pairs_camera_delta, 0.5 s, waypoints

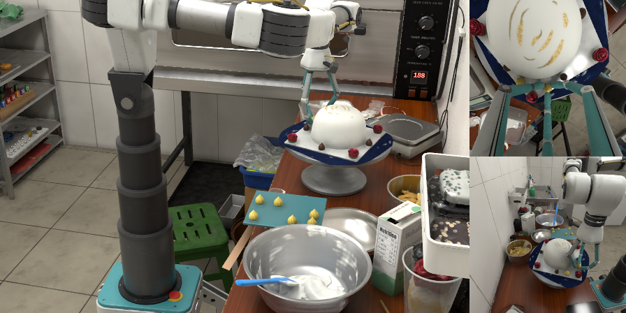R 216 -104 1681, 0 89 45, -99 -4 9, 17, tips 0 -15 200, 12 7 200, -13 7 200. Base. Camera 1628, -1 -89 -46

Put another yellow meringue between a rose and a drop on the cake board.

position x=+0 y=+2 z=+1 rotation rx=+0.0 ry=+0.1 rz=-0.1 grip=-15 thumb thumb_x=+0 thumb_y=+4 thumb_z=-2 index index_x=-4 index_y=-3 index_z=-2 middle middle_x=+5 middle_y=-2 middle_z=-2 | base forward=+0 left=+0 turn_left=+0.0
